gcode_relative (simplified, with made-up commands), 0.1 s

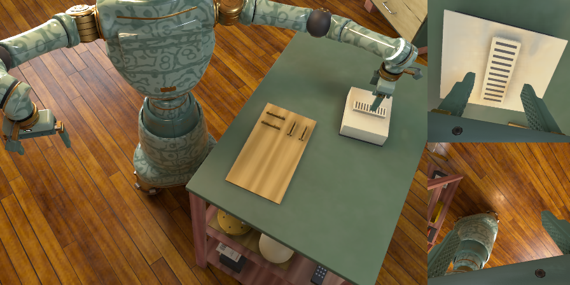R 522 -355 1150, 0 0 -100, 0 -100 0, 110. L 431 684 999, 3 -1 -100, 86 -50 3, 63. Base. Camera 1148 -26 2014, -54 11 -84, 19 98 1

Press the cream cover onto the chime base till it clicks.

T2 G91 G1 X0.2 Y0.1 Z13.1
